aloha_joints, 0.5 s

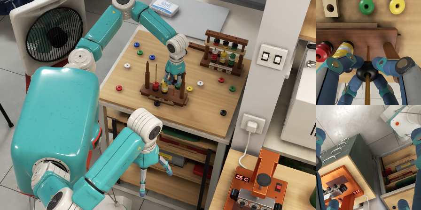R joints 147 78 -95 93 135 -115 -40, 349 -296 1197, 0 0 -100, 0 100 0, 126, tips 0 -73 123, 72 0 123, 0 72 123, -72 0 123. L joints 96 88 -89 113 -77 80 69, 428 375 874, 0 0 -100, 89 46 0, 22, tips 0 16 123, 17 0 124, 0 -20 123, -18 0 123. Torso joints 314. Base. Camera 402 -1031 2349, -2 65 -76, 100 6 3
[1.668, 1.535, -1.558, 1.964, -1.339, 1.392, 1.213, 0.18, 0.000, 0.016, 0.123, 0.017, 0.000, 0.124, 0.000, -0.020, 0.123, -0.018, 0.000, 0.123, 2.560, 1.367, -1.661, 1.620, 2.353, -2.009, -0.697, 1.00, 0.000, -0.073, 0.123, 0.072, 0.000, 0.123, 0.000, 0.072, 0.123, -0.072, 0.000, 0.123, 0.314, 0.000, 0.000, 0.000]

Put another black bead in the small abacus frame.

[1.669, 1.536, -1.558, 1.963, -1.338, 1.392, 1.212, 0.29, 0.000, 0.026, 0.123, 0.027, 0.000, 0.124, 0.000, -0.029, 0.123, -0.027, 0.000, 0.124, 2.560, 1.367, -1.661, 1.619, 2.353, -2.009, -0.697, 1.00, 0.000, -0.073, 0.123, 0.072, 0.000, 0.123, 0.000, 0.072, 0.123, -0.072, 0.000, 0.123, 0.314, 0.000, 0.000, 0.000]
